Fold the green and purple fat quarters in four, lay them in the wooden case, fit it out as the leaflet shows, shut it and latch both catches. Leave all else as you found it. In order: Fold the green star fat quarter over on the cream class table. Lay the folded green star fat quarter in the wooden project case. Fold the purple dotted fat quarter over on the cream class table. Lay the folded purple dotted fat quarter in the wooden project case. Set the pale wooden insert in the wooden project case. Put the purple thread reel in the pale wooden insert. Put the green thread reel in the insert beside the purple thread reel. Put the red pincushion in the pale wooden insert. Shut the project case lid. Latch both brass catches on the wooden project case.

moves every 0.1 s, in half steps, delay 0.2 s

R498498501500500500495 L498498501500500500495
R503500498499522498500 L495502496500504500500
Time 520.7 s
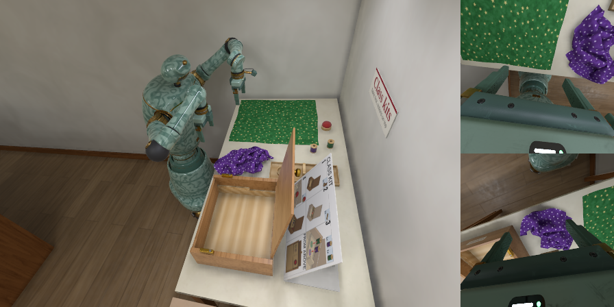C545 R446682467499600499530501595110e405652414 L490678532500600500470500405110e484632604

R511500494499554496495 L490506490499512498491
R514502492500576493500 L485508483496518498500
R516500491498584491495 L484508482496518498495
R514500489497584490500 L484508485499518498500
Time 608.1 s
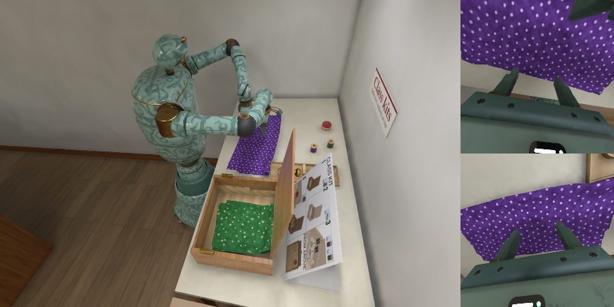C545 R514715495501600500476501403065e493648427 L496716525500600500477500403065e482628589

R413522448499504502500 L496520568
R413522448498504501492 L496520568502502499492
R413522448498504501500 L496520566
R413522448499504502493 L496520568502502499492
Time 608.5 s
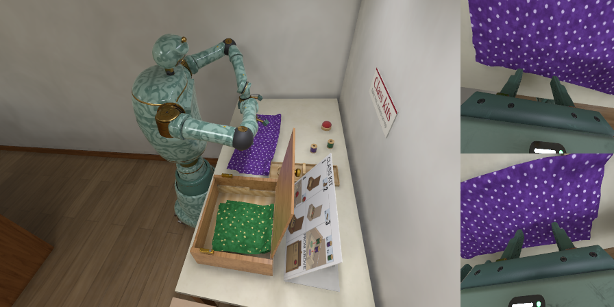C545 R496720485501600500473501404049e489651414 L495720540500600500476500403049e477631601

R413522448499504502500 L496520568500502500500
R413524448499504502492 L496522568500502500493
R413524448500504500500 L496522568
R420520452500504500500 L497518563
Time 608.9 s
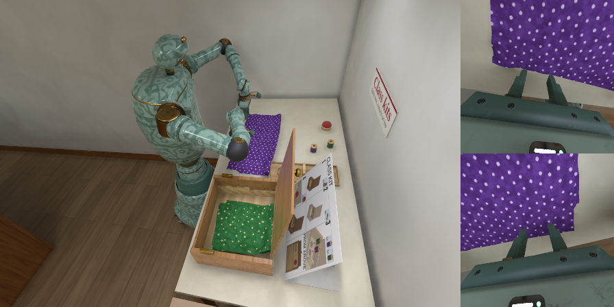C545 R477725474500600500470500404034e483655403 L495725554500600500474500403034e470634612

R448512469 L497512540
R480504489 L498504515
hold
hold
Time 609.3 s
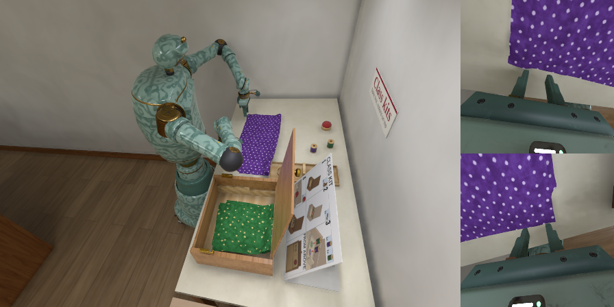C545 R466728467501600500469501405034e478658397 L494728563500600500474500403034e464636618

hold
L498498499500502500500
R499512498 L500512500
R497536497500498500500 L500536500
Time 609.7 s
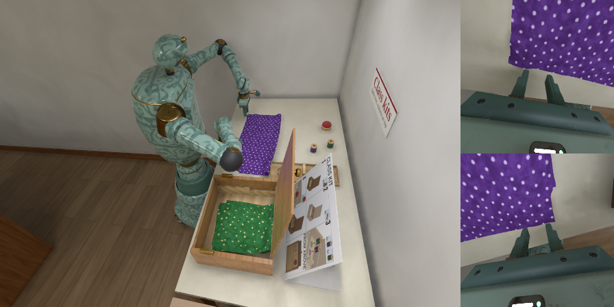C545 R466728467500600500469500405034e479658397 L494728563500600500474500403034e464636618

R495552495 L498550499e503542497
R495550497500498500500 L498548501e498548501
R495542497 L498542501e499536498
R498536499 L498536501
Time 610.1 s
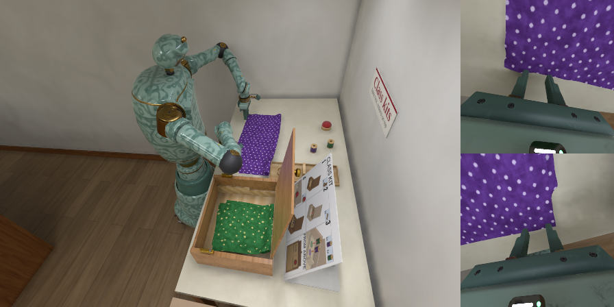C545 R466737466500600500470500405034e477663398 L494736563500600500473500404034e465643617

R498526501 L500524500
hold
hold
hold
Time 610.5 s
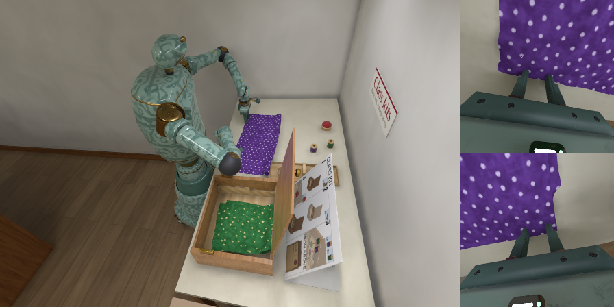C545 R465741466500600500470500405034e476665398 L494741563501600500473500404034e466646616

R499510502500500500492 L498508499500500500491
R500510506500500500490 L496508495500500500490
R502510508502500499490 L498508492501500502492
R502510508502500501490 L498510492499500502490
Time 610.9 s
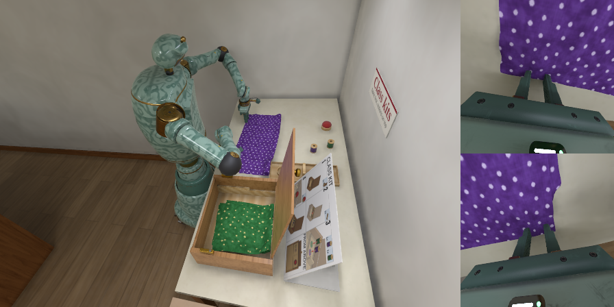C545 R465741467500600499470499405025e477665398 L494741563501600500473501404025e466646616

R502510506501500502493 L498510492498500501491
R502510508500500500492 L496510493500498500493
R502510508500500500495 L495510491
R502510508 L496510493501500502495
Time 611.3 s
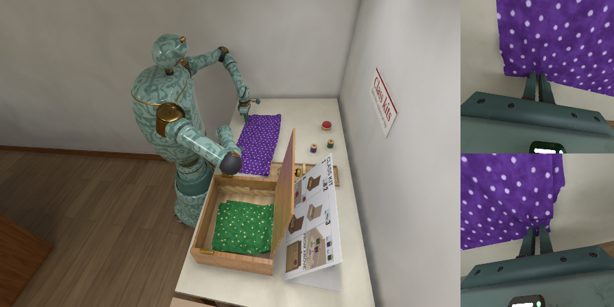C545 R466741468500600500470500405005e477665400 L494741561501600500474500403006e467647615

L496510495
hold
hold
hold
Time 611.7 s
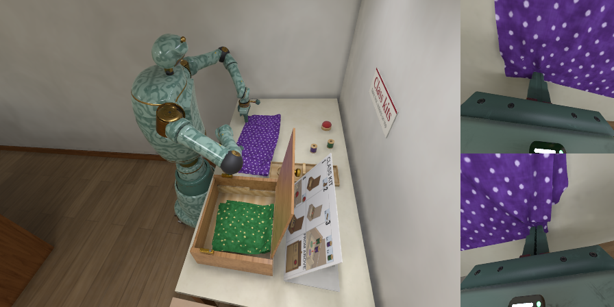C545 R466741469500600499470500404002e478666401 L493741560501600501474501403000e467647615

R501500502 L500496506499500502512
R502488501 L501484512499500502533
R505478503 L506478523
R504474501 L507478531499500498521
R503476503 L507484540
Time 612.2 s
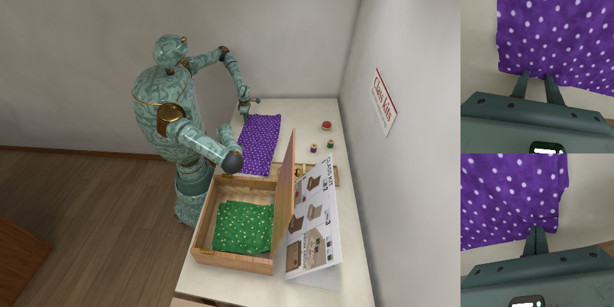C545 R467739469500600500470500405001e478665401 L494738563500600500474500403033e465645617

R505480503 L509488541500500500500
R505488503 L508494527
L503498510
hold
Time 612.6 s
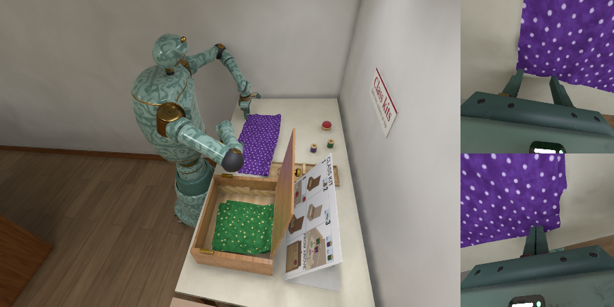C545 R467735470500600500470500405001e479663401 L496736570500600500474500403054e461643621

hold
hold
hold
R498500499
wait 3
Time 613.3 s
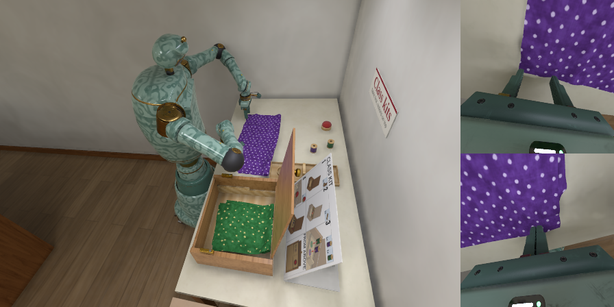C545 R467735470500600500470500405001e479662401 L496736570500600500474500403054e461643621

R498500494500476500511
R497500488500452500523e507476496
R496500487500442500500e507472496
R496502487500442500512e505474496 L500500500
R496502487500444500500e503478497
